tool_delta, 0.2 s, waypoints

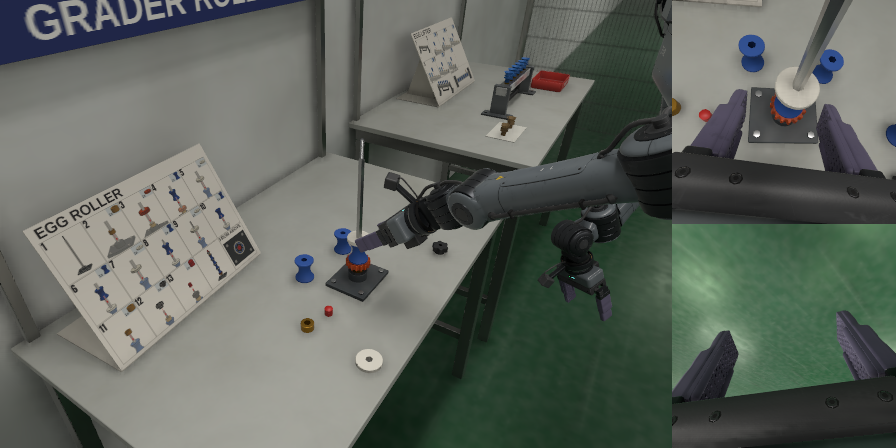R 625 810 880, 40 91 -8, -38 24 89, 94. L 80 558 811, -58 65 49, 65 0 76, 67. Base. Camera 1450, 0 55 84, 100 0 0

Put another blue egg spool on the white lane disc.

R500500500500500500500 L503461509495501503500 B500500500
